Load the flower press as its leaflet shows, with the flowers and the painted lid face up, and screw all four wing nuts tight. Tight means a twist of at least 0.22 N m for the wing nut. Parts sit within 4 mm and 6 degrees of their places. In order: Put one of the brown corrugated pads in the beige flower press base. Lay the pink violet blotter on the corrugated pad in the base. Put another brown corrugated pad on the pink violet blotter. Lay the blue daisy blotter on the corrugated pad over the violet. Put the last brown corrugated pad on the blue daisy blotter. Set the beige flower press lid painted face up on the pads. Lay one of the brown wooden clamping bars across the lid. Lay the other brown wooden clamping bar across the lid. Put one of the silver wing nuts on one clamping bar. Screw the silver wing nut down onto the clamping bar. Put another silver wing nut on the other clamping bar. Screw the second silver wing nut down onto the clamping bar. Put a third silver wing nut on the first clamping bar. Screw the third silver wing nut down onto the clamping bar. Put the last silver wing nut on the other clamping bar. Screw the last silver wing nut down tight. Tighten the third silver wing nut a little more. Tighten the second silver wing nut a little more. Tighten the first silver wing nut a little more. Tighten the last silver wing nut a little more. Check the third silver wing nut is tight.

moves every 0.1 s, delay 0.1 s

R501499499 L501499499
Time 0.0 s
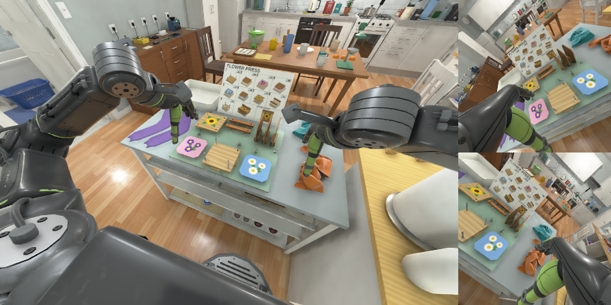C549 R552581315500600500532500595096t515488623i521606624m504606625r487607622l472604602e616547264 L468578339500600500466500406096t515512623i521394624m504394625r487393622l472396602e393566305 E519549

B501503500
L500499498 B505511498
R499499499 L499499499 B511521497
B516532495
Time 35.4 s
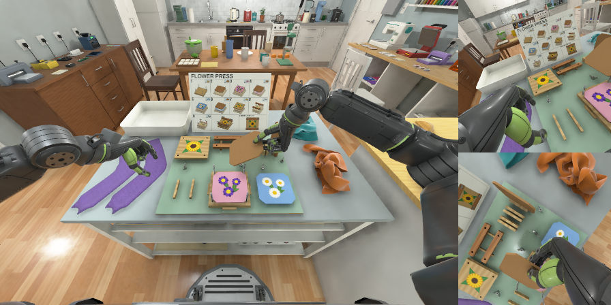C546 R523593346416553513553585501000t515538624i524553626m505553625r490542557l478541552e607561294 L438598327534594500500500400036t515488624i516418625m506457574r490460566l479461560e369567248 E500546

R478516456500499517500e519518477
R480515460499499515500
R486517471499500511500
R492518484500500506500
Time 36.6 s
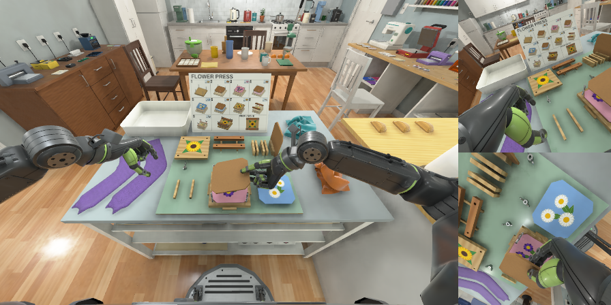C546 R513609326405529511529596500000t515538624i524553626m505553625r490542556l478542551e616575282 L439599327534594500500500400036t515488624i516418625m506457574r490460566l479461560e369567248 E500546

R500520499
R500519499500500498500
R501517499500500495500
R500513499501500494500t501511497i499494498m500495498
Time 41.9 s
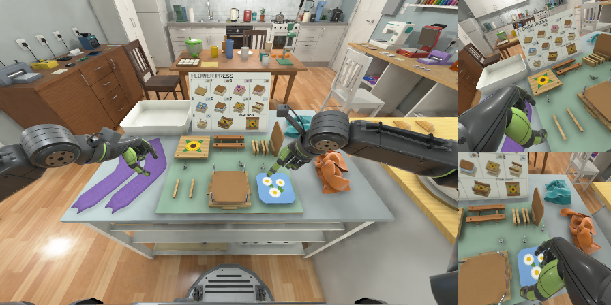C546 R538601327452587489549536579046t515504625i515587625m506544575r490540566l478539559e620558281 L439598327534594500500500400036t515488624i516418625m506457574r490460566l479461560e369568249 E500546

R542504500517475497500t500505500 L546503500500500503500
R540504499517475497500i500495500m500500499l501500500 L556505499499500504500
R535505499515478497500i500499500m501500500l501500501 L561504499500500505500
R528511499512483498500t500503500i500495500m500500499l501500500 L562504500500500505500
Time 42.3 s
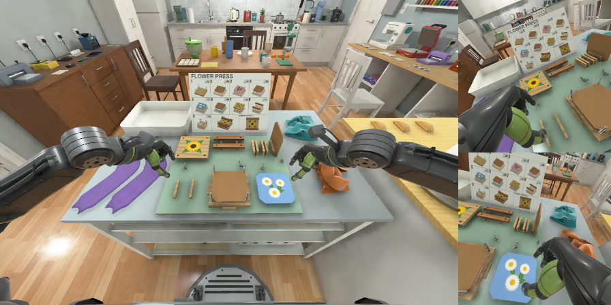C546 R557604328460591496513510599036t515511624i516581625m506544574r490540566l479539559e633558252 L459600327529596499500499400036t515488624i516418625m506457574r490460566l479461560e383584274 E500546

R517524499508489499500t499500500i500502500m500500501 L562504500500501505500
R508535499504494499500 L561504499500501505500
R502534499t500499500 L561504499501500505500
R499527499 L561504500501500505500e563497536
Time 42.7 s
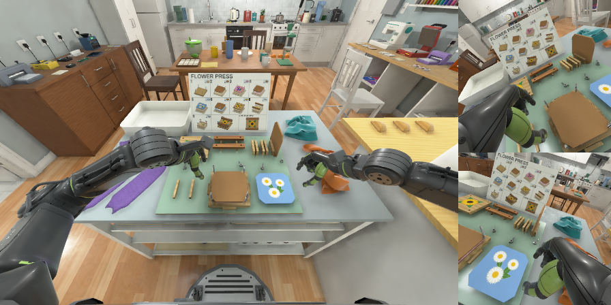C546 R564616328462592499498500600036t515512625i515582625m506544575r490540566l479539559e633560247 L485602327522597499499499400036t515488624i516418625m506457574r490460566l479461560e410589296 E500546

R499515499m500500499 L561504499500500504500e559484532
L560504499500500504500e554471529
L556507499501500504500e550465524
L549512499501500503500e545469516
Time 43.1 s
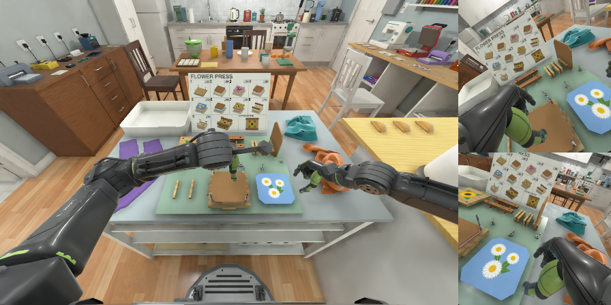C546 R563622328461592499499500600036t515512624i515582625m506544574r490540566l479539559e633561247 L509605327516599499500499400036t515488624i516418625m506457574r490460566l479461560e428583306 E500546

L533524499500500502500e529487507
L515534499
L503534500500500499500
L499527499
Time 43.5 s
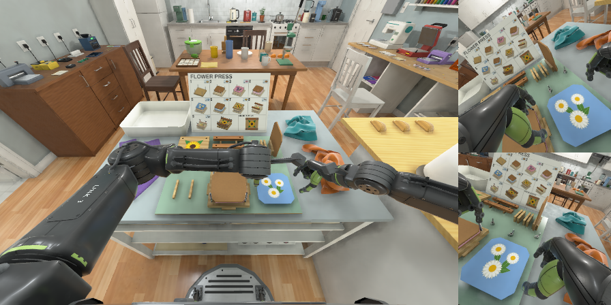C546 R563622328461592499499500600036t515512624i515582625m506544574r490540566l479539559e632561248 L524615327511599499500500400036t515488624i516418625m506457574r490460566l479461560e441577310 E500546

L498514499
L499504499
hold
hold
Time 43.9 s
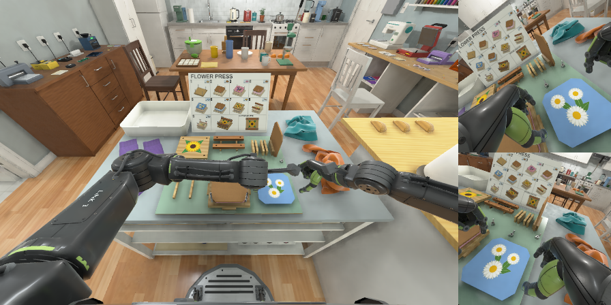C546 R563621328462592500499500600036t515512624i515582625m506544574r490540566l479539559e633561248 L524622327513599500500500400036t515488624i516418625m506457574r490460566l479461560e441581308 E500546

hold
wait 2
R498498499
R497498499
L498499500
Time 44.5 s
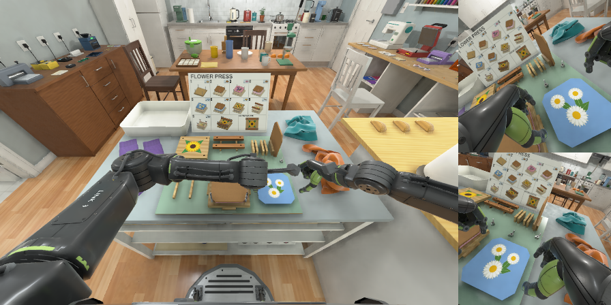C546 R563621328461592499499500600036t515512624i515582625m506544574r490540566l479539559e633561248 L524622326513599500500500400036t515488624i516418625m506457574r490460566l479461560e441581308 E500546

hold
L499499499
hold
R499503499 L500503498
R499511499 L500511498
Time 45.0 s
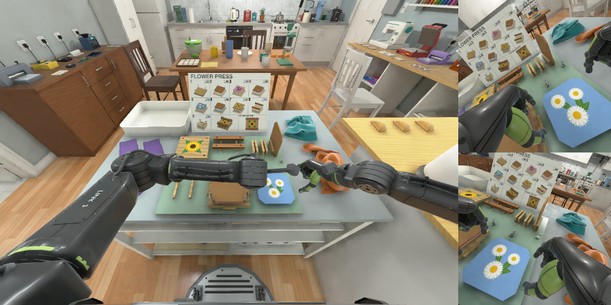C546 R563622328462592500499500600036t515512624i515582625m506544574r490540566l479539559e633561248 L524623327513599500500500400036t515488624i516418625m506457574r490460566l479461560e441582308 E500546

R499516500500500501500 L500516498
R499516499 L500516499
R498513499500500500500 L501513499
R497511499 L501511498e502503499
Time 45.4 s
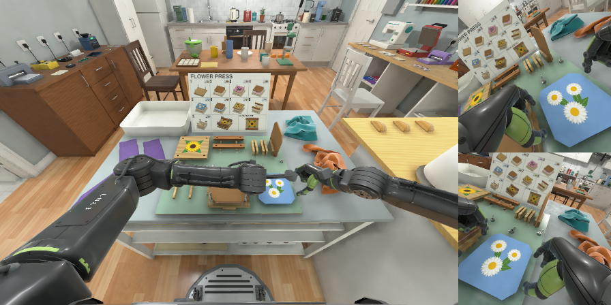C546 R562628328461592499499500600036t515512624i515582625m506544574r490540566l479539559e632562249 L524629326513599499500500400036t515488624i516418625m506457574r490460566l479461560e441585307 E500546

R496507499 L502507498
R495503499 L503503500
R495500499 L504500499
R495499499 L504499499
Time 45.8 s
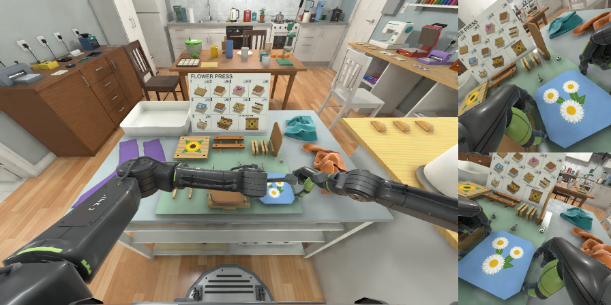C546 R561631328461592499499500600036t515512624i515582625m506544574r490540566l479539559e632564251 L526632326513599499500500400036t515488624i516418625m506457574r490460566l479461560e442586307 E500546

R495494499 L503494499
R496486499 L501486499
R497475499 L501474499
R497465499t502500500i500499500 L501464499t502500501
